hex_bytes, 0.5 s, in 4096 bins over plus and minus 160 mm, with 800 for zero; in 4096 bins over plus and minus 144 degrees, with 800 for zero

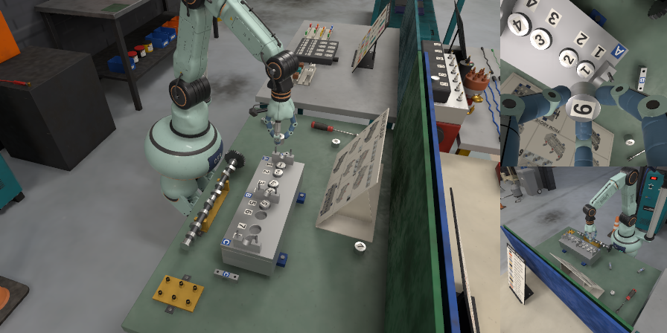R 82 683 926, 0 100 1, 22 -1 98, 29, tips 0 -23 146, 19 11 146, -20 11 146. Base. Camera 945, -1 66 75, 100 2 0

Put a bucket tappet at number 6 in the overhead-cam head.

86B22584B80580082FE67800800800800800800800800800800800800
